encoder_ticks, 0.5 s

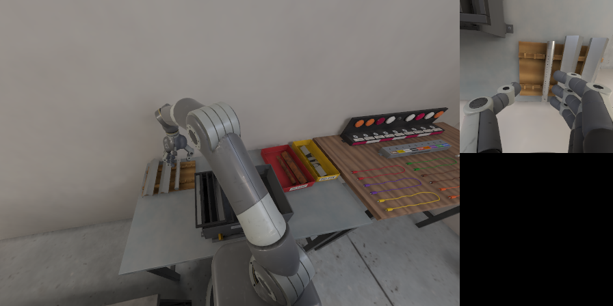R joints -28 40 1 78 -18 72 -83, 630 315 148, 0 4 -100, -1 100 4, 61, tips 0 -43 175, 30 41 178, 0 41 178, -30 41 178. Torso joints 741. Base. Camera 19 142 788, 68 -12 -72, -18 -98 0
1735,2506,2056,2931,1843,2866,1101,61,0,-43,175,30,41,178,0,41,178,-30,41,178,741,0,0,2048

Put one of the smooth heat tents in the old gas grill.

1643,2667,2062,2683,1803,2966,1171,61,0,-43,175,30,41,178,0,42,178,-30,41,178,741,0,0,2048
